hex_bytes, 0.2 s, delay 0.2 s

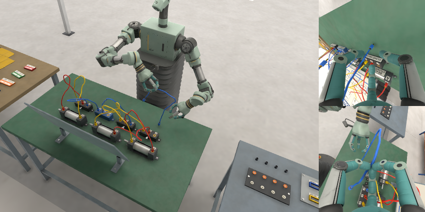R 29 906 1022, 60 71 -37, -52 0 -85, 2, tips 0 -12 132, 7 5 132, -5 4 132. L 152 1117 1012, -61 79 8, 78 62 -9, 40, tips 0 28 147, 25 -14 147, -24 -14 147. Base. Camera 1234, 4 71 70, 100 -6 0

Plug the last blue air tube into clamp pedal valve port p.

800800800800800800FFF800800800800800800800800800800800800800800800B7B800800800800800800800800800800800800
